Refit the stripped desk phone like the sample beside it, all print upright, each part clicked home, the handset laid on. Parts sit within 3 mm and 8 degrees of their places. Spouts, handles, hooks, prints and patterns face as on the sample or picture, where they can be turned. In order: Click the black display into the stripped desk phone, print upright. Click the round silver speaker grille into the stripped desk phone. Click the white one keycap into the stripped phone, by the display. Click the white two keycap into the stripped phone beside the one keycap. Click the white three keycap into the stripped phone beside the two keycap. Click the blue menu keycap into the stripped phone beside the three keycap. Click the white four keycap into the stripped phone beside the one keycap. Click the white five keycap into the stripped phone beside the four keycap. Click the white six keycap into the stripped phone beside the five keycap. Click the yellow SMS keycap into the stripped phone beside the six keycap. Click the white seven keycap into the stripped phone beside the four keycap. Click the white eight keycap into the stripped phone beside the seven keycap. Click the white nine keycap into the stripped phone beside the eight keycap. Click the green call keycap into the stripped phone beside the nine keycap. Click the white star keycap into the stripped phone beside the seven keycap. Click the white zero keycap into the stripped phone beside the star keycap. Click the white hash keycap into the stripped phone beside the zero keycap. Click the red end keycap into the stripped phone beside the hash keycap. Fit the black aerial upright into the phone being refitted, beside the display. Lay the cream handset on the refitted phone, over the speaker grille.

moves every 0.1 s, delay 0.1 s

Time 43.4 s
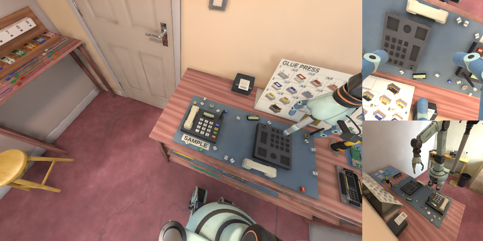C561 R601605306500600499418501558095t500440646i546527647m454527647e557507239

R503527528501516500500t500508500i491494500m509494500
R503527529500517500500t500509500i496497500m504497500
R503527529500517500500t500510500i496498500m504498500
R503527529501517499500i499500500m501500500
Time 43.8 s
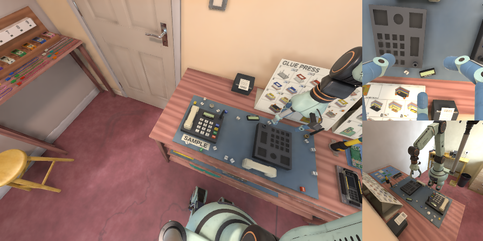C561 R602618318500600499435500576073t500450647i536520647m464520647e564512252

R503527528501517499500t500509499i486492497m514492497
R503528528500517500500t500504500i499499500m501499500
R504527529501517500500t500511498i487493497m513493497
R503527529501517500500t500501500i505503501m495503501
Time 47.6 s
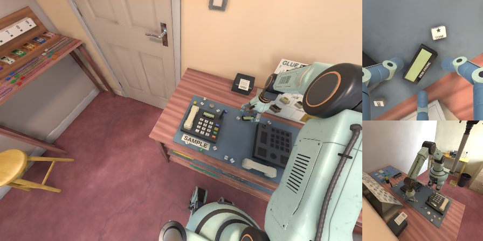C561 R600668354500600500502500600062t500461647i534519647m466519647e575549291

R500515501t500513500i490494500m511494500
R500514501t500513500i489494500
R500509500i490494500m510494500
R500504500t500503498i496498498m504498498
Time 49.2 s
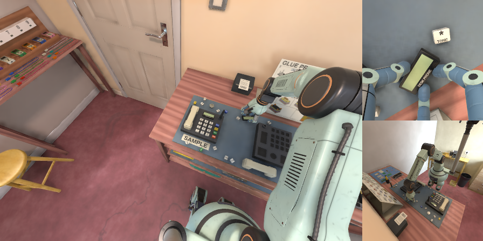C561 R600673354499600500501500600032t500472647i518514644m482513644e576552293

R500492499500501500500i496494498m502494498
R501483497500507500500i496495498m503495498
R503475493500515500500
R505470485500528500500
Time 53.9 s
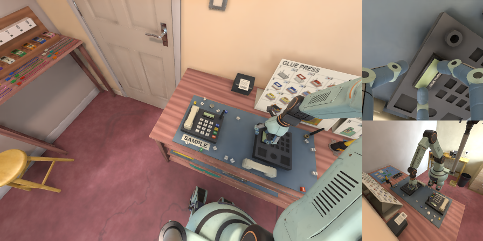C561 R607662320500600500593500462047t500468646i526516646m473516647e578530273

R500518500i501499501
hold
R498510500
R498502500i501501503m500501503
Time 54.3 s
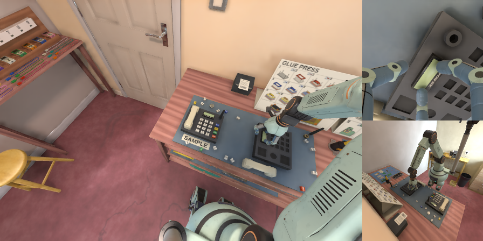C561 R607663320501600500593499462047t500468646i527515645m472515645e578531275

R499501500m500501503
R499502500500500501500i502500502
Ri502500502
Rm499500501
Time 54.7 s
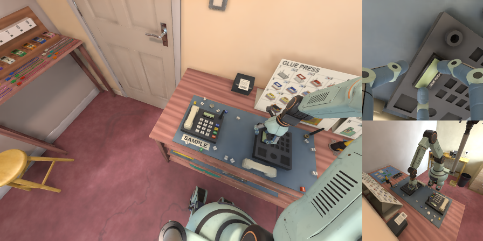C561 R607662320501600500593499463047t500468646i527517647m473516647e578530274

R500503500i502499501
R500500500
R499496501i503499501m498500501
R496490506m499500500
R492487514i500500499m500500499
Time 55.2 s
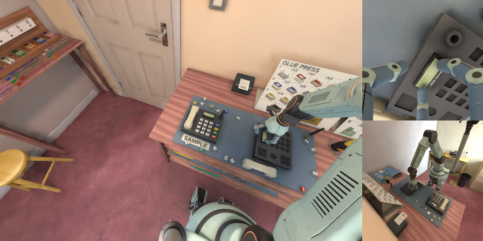C561 R606661320500600500593500463048t500468646i529515648m472516648e577530273

R484490529500499500500i499500499
R475495542
R467499549
R463500549500499501500
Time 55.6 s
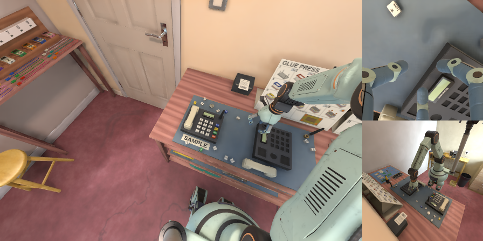C561 R598657334500600500593500463048t500468646i528515647m472516647e573531277

R459500548500498501500
R456500546501498500500
R453503543501498500500
R450506540
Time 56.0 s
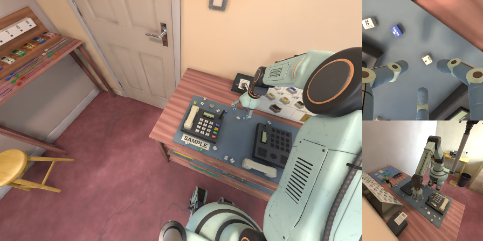C561 R579657355500600500594500466048t500468646i528515647m472516647e565539287

R448511536500499500500
R446516533501498500500
R452518527
R461517520
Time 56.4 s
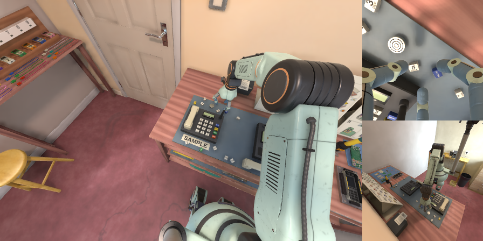C561 R556663370500600500595499468048t500468646i528515647m472516647e554550297

R475512512
R488507505
R496503502
hold
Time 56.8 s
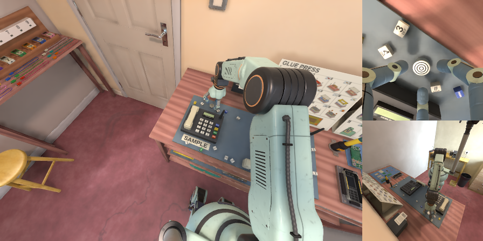C561 R546667374500600500595500468048t500468646i528515647m472516647e548557301

hold
hold
R501505499t500511500i488494499m511494499
R501510499m511494499
R501510500t500512500i488494500m511494500
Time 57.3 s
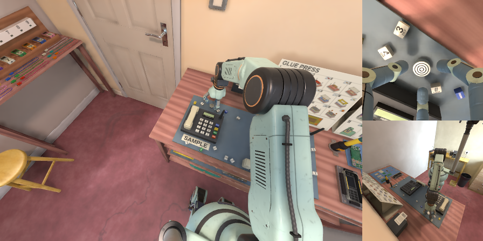C561 R547668375500600500595500468044t500470646i526514647m474515647e548557301

R500505501i496498500m505497500
R500502500t500504499i495497498m504497498
Rt500506498i492495496m507496497
hold
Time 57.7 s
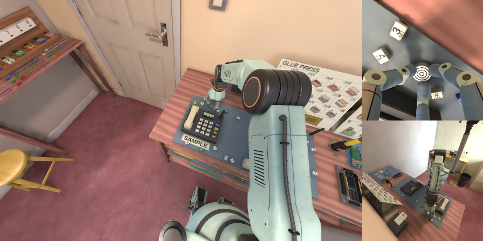C561 R547671375500600500595500468021t500481646i516509647m484510646e548559302

Rm505497498
Rt500503498i494497497m506497497
Rt500504498i493496497m507496497
Rt500505498i492495496m508495496
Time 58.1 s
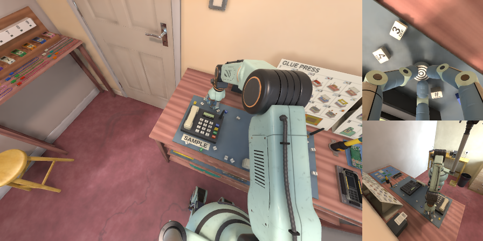C561 R547671375500600500595500468015t500484645i513507645m486508645e549559302

Rt500506498i491495496
hold
hold
R500498500
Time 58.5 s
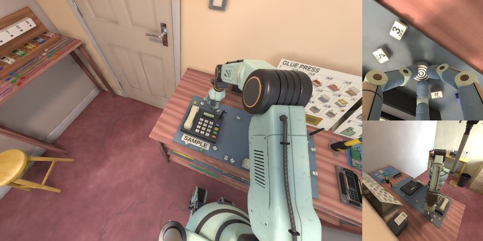C561 R547671375500600501595500468015t500484645i513507646m486508645e549559302

R501494499
R505486496
R512480491
R525476482
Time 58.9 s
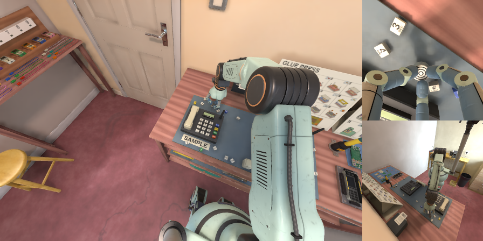C561 R549667373500600500595500468015t500484646i512507646m486508645e549556300

R536475472
R544480464
R547486460499499500500
R546493458
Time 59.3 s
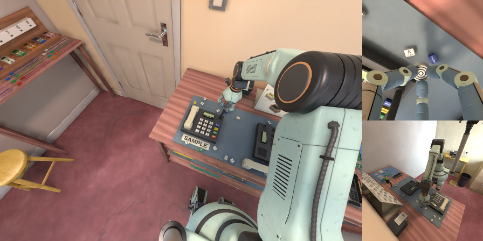C561 R565657360500600501595500468015t500484646i512507646m486508645e556543292

R544498457499500500500
R543500455
R541500453
R539500451
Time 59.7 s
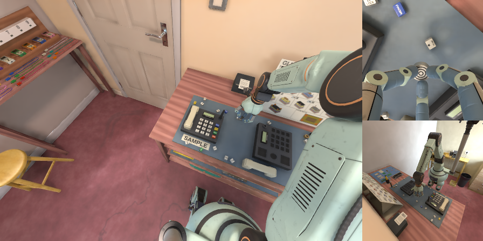C561 R584656341499600500595501468015t500484646i512507646m486508645e566533282

R537500451
R536500450
R535500448
R532501447
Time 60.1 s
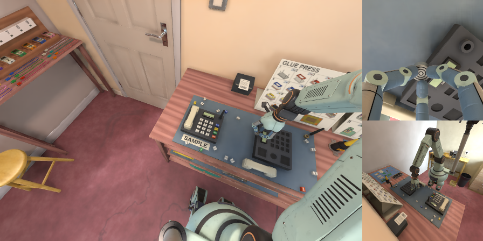C561 R601656319499600500595501468015t500484646i512507646m486508645e573526271

R530502447499500500500
R524504453
R518508462
R511508477
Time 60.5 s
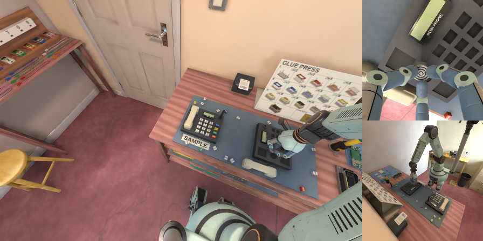C561 R613657298499600500595501468015t500484646i512507646m486508645e579522262

R505506489
R502503497
hold
R500500500
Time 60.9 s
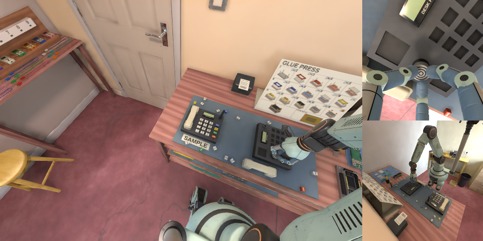C561 R615659293499600500595500468015t500484646i512507646m486508645e581523261

hold
R500501500
R500504500
R500507500501500500500
R500508500
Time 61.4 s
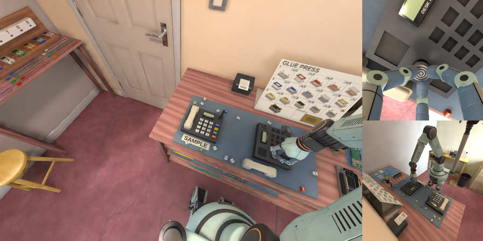C561 R615661293499600499595500468015t500484646i512507646m486508645e582523261

R500508500
R500510500
R500514500
R500515500
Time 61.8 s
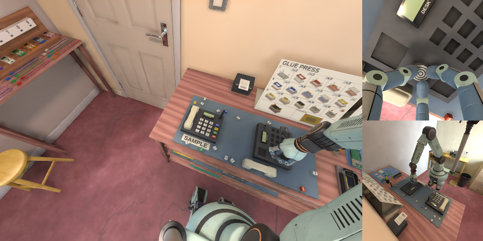C561 R615663293500600500595501469015t500484645i512507645m486508645e583525263

hold
R500508500
R500501500
R500500500
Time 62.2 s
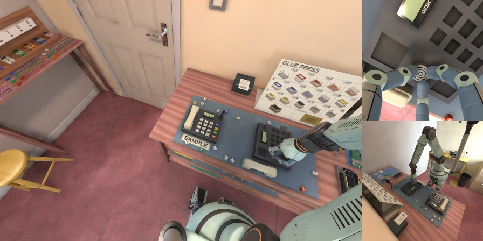C561 R615663293499600501595501468015t500484645i512507645m486508645e583525263

R500500500500500500500
hold
hold
R500492500
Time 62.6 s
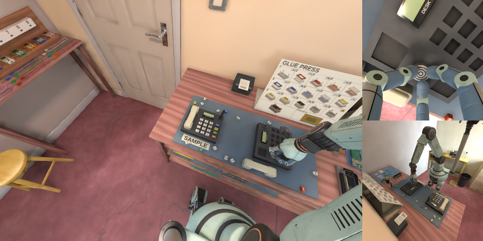C561 R615663293499600500595501468015t500484646i512507646m486508646e583525262

R499485500500499500500t500502498i496497497m505497497
R497485500500494500500t500496500i504502500m498501500
R494490500500487500500t500490502i511506502m491505502
R489495502500473500500t500490502i512507503m489506503
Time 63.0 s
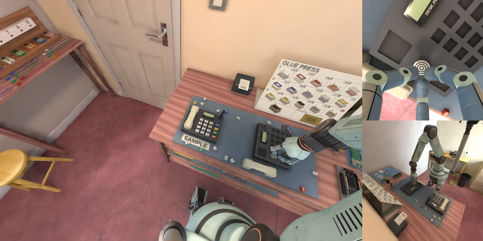C561 R614658293499600500597501475013t500483645i511507644m488507644e581522260

R483499503500461500500
R475500504501455500500
R469500505501452500500
R465500505500450500500
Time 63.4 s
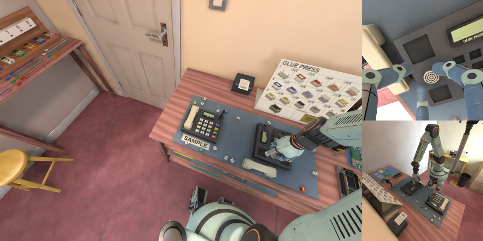C561 R605657294499600500594500533033t500475646i521512646m479512647e576520259

R463500506500450500500
R463500506501451500500
R462501506501450501500
R462500506500450501500
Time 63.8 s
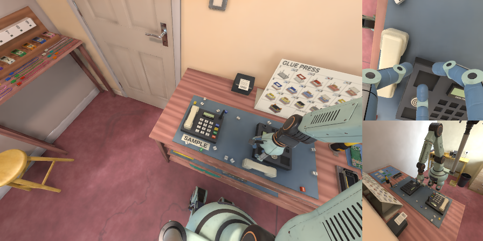C561 R589657297500600500546500589033t500475646i521512647m478512647e569518260

R462500506500450500500
R462500506500451500500
R462500505500451501500
R463500506500451501500
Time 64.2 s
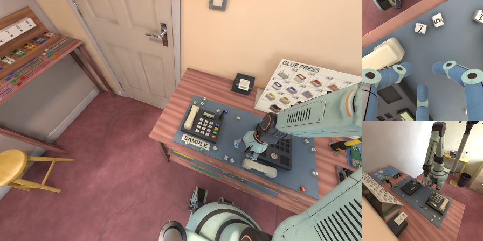C561 R572657299500600500472500596033t500475646i521512647m478512647e562516261

R463500506500451501500
R462500506500450501500
R463501506500451501500
R467502505500451501500
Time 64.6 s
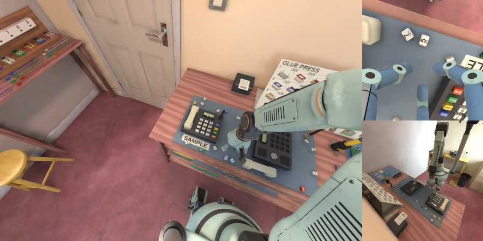C561 R555657302500600500414500550033t500475646i521512647m478512647e555516262

R472505504501452500500
R478514504501457500500
R484522503500464501500
R490522502500476501500
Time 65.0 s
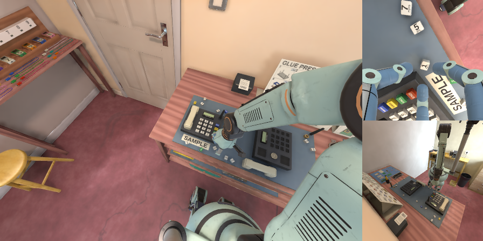C561 R544662304500600500401500484033t500475646i521512647m478512647e549518267

R496516501500489500500
R499508500500496500500
hold
hold
